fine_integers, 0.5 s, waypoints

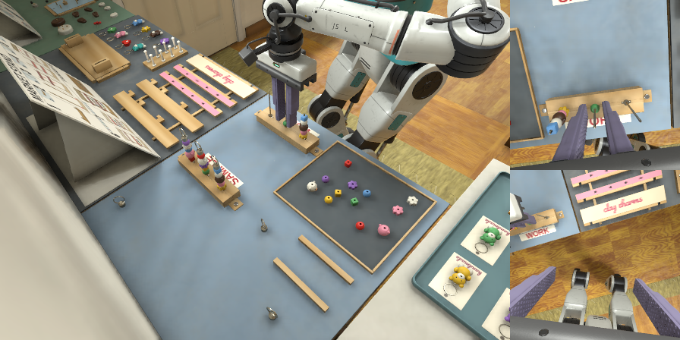R 367 69 262, 0 0 -100, 0 -100 0, 128. L 443 293 47, 0 0 -100, 41 -91 0, 25. Base. Camera 650 843 565, -13 -63 -77, -95 30 -8
36667,6860,26159,-31416,12,-20,12800,44286,29263,4680,-30673,-6664,22,2489,0,0,0

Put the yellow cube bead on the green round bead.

36652,6847,26167,-31414,12,-23,12800,43746,32922,12771,-31125,-4482,23,1589,26,6,0
